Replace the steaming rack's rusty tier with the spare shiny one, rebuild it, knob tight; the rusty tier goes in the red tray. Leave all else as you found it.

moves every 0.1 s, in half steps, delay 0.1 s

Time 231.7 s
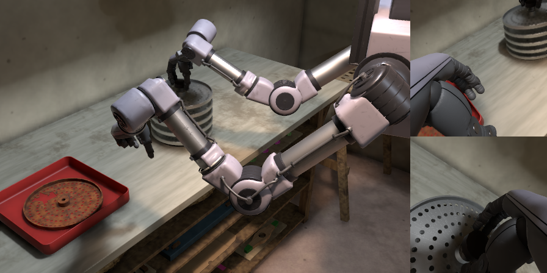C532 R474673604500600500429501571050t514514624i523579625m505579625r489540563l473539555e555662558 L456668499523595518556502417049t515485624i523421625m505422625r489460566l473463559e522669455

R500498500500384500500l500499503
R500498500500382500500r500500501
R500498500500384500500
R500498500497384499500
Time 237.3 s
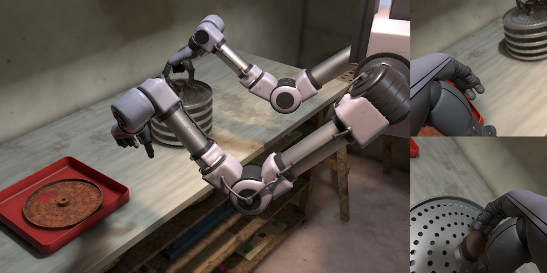C532 R474673604500600501401500512050t515514624i523579625m505579625r489540565l473538559e557666567 L456668499523596518556502417049t515485624i523421625m505422625r489460566l473463559e522669455

R500498500497384499500
R501498502497382499500
R501498502497384499500
R503498501497398499500
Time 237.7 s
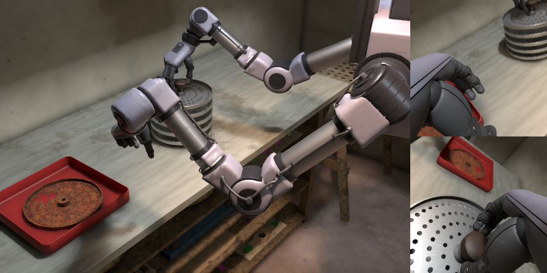C532 R474673604500600501427501432049t515515624i523579625m505579625r489540566l473538559e555657585 L456669499523596519556503417049t515485624i523421625m505422625r489460566l473463559e522669455

R503496501498420501500
R501498502500438500500
R502500499500454500500
R502498499500478500500
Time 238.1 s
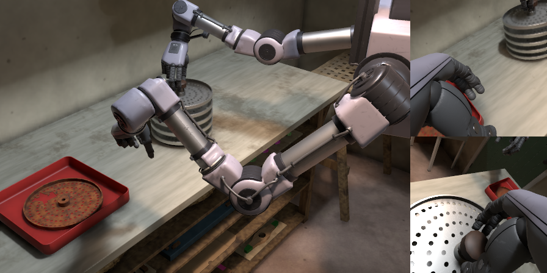C532 R474672604500600500477500403049t515515624i523579625m505579625r489540566l473538559e547635591 L456669499523596518556502417049t515485624i523421625m505422625r489460566l473463559e522669455

hold
hold
hold
R498500501500502500500t500503500i500497500m500497500
R500500500500504500500t500507500i499494500m500493500
